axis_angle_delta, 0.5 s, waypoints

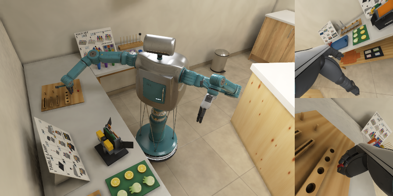R 396 -662 66, 1 0 -100, -72 -70 0, 7, tips 15 37 124, 24 59 125, 7 57 126. L 309 420 302, 0 0 -100, -100 0 0, 96, tips 15 12 123, 21 -106 124, 4 -106 125. Base. Camera 1184 520 1129, -66 -36 -66, -50 86 3

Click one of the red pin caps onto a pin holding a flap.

right position: 4.6 13.3 4.7; rotation: 0.00 0.02 1.00 25.4; gripper: 0.0; thumb: 0.1 1.3 -0.4; index: -0.1 -0.7 -0.2; middle: -0.1 -0.6 -0.3
left position: 0.0 0.0 0.0
base: 0.0 0.0 0.0
